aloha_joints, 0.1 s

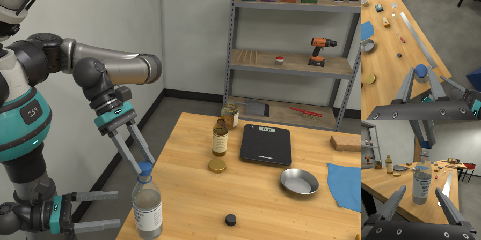R joints -30 49 -25 136 -60 -19 -96, 329 -95 100, 87 48 -13, 48 -88 1, 80. L joints 79 19 -71 124 -128 99 72, 398 -59 223, 56 -23 -80, -38 -93 0, 32. Torso joints 305. Camera 618 -540 659, -23 82 -53, 97 26 -1
[1.371, 0.326, -1.237, 2.157, -2.231, 1.736, 1.250, 0.41, -0.522, 0.858, -0.430, 2.376, -1.047, -0.330, -1.668, 1.00, 0.305]

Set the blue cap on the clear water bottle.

[1.369, 0.328, -1.238, 2.163, -2.231, 1.739, 1.254, 0.00, -0.522, 0.857, -0.430, 2.376, -1.047, -0.330, -1.669, 1.00, 0.305]
